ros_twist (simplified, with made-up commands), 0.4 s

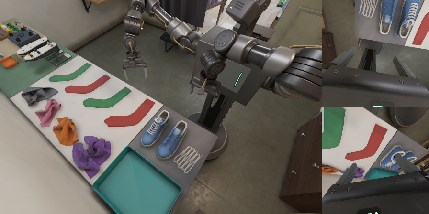R 366 -432 258, 24 25 -94, -68 73 2, 110. L 317 -10 341, 0 0 -100, 0 -100 0, 110. Base. Camera 767 148 920, -41 -39 -83, -65 76 -4

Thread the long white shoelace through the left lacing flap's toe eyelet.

right_twist: {linear: {x: 0.046, y: 0.056, z: -0.049}, angular: {x: 0.00, y: -0.74, z: 1.09}}
right_gripper: {position: 0.110}
left_twist: {linear: {x: 0.000, y: 0.000, z: 0.000}, angular: {x: 0.00, y: 0.00, z: 0.00}}
left_gripper: {position: 0.110}
cmd_vel: {linear: {x: 0.000, y: 0.000}, angular: {z: 0.000}}
